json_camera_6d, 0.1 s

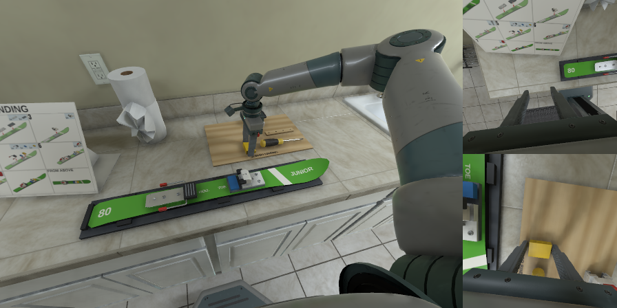R 71 -28 721, 0 69 72, -23 -70 68, 64. L -558 36 298, 0 69 72, 97 -17 17, 56. Base. Head -14 46. Camera 524, 0 -69 -72
{"right": {"position": [0.071, -0.028, 0.721], "rotation": [-0.973, 0.164, -0.159, -0.229, -0.701, 0.675], "gripper": 0.064}, "left": {"position": [-0.558, 0.036, 0.298], "rotation": [-0.243, -0.701, 0.671, 0.970, -0.175, 0.169], "gripper": 0.056}, "base": [0.000, 0.000, 0.000], "head": [-0.237, 0.803]}

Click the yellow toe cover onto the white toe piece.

{"right": {"position": [0.071, -0.029, 0.722], "rotation": [-0.973, 0.167, -0.162, -0.233, -0.701, 0.675], "gripper": 0.064}, "left": {"position": [-0.558, 0.036, 0.298], "rotation": [-0.243, -0.701, 0.671, 0.970, -0.175, 0.169], "gripper": 0.056}, "base": [0.000, 0.000, 0.000], "head": [-0.236, 0.800]}
